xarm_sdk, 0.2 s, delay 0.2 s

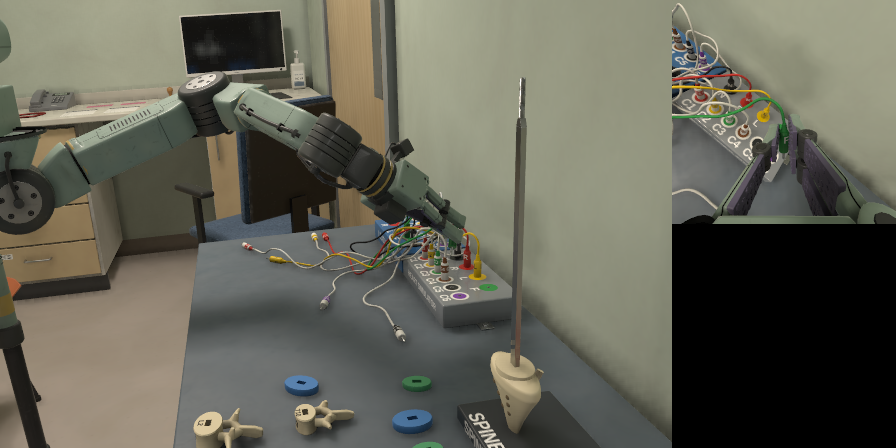R 912 -183 911, 76 18 -63, 51 -77 39, 11. Base. Camera 608 -1082 1221, 13 94 -30, 99 -16 -6
arm.set_servo_cartesian([911.8, -183.2, 911.0, 148.1, -42.4, 56.4])
arm.set_gripper_position(77)
base.move(0.0, 0.0, 0.0)

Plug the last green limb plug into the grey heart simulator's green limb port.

arm.set_servo_cartesian([940.3, -182.3, 897.7, 143.6, -57.0, 50.5])
arm.set_gripper_position(0)
base.move(0.0, 0.1, 0.0)
